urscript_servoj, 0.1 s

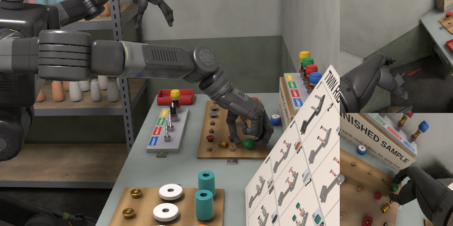R joints 119 57 -123 89 -115 51 -116, 625 -396 31, 3 -1 -100, 94 -34 3, 37, tips 15 21 124, 24 72 125, 6 73 125, -10 40 66, -22 39 59. L joints 96 61 -55 123 73 -98 55, 468 252 196, 0 0 -100, -100 0 0, 96, tips 15 12 123, 21 -106 124, 4 -106 125, -13 -107 122, -28 -104 102. Torso joints 178. Base. Camera 363 -1309 508, 8 92 -39, 99 -12 -7
servoj([2.0786, 0.9922, -2.1388, 1.5450, -2.0055, 0.8986, -2.0166]) # right
rq_move(157) # right
set_thumb([0.015, 0.021, 0.124]) # right
set_index([0.024, 0.072, 0.125]) # right
set_middle([0.006, 0.073, 0.125]) # right
set_ring([-0.010, 0.040, 0.066]) # right
set_little([-0.022, 0.039, 0.059]) # right
servoj([1.6705, 1.0582, -0.9543, 2.1389, 1.2759, -1.7186, 0.9542]) # left
rq_move(0) # left
set_thumb([0.015, 0.012, 0.123]) # left
set_index([0.021, -0.106, 0.124]) # left
set_middle([0.004, -0.106, 0.125]) # left
set_ring([-0.013, -0.107, 0.122]) # left
set_little([-0.028, -0.104, 0.102]) # left
set_torso([0.178])
set_base([0.000, 0.000, 0.0000])

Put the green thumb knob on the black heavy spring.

servoj([2.0776, 0.9929, -2.1389, 1.5436, -2.0032, 0.8948, -2.0229]) # right
rq_move(158) # right
set_index([0.024, 0.071, 0.125]) # right
set_middle([0.006, 0.071, 0.125]) # right
set_little([-0.021, 0.039, 0.059]) # right
set_base([0.000, 0.000, 0.0003])
